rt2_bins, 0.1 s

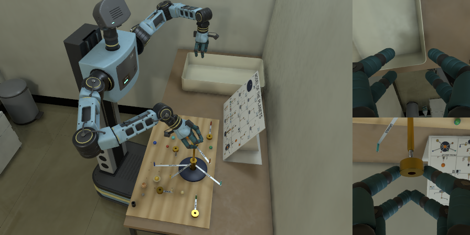R 552 -227 222, 64 18 -74, -26 97 1, 25, tips 19 -20 130, 19 21 131, -19 5 126, -19 -6 126. L 387 371 272, 0 0 -100, 0 -100 0, 43, tips 19 30 131, 19 -29 131, -19 -29 131, -19 29 131. Base. Camera 738 -1008 1175, -24 66 -71, 94 34 0

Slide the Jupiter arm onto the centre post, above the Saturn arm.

0 127 127 124 128 128 128 231 128 128 128 128 128 128 128 128 128 128 128 128 128 128 128 128 128 128 157 128 128 128 128 128 128 128 128 128 128 128 128 128 128 128
